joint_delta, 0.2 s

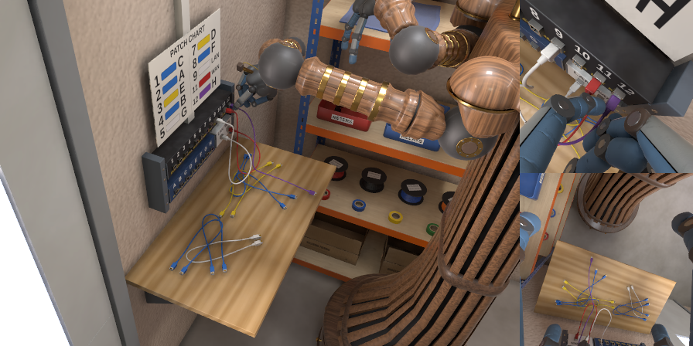R joints -73 104 57 136 -132 -113 -138, 355 -166 592, -19 15 -97, 43 90 5, 195, tips 0 -110 179, 109 0 179, 0 109 179, -109 0 179. L joints 6 101 -112 96 -118 77 90, 763 -93 325, 58 13 -80, 81 -17 56, 0, tips 0 -21 146, 15 0 179, 0 24 104, -15 0 179. Torso joints 479. Base. Camera 266 1226 1254, 22 -72 -66, -94 -34 5

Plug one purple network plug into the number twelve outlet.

Rt500500500i500500500m500500500r500500500 L483497487487498515495500t500495494i500501500m500501507r500500500 B500500500
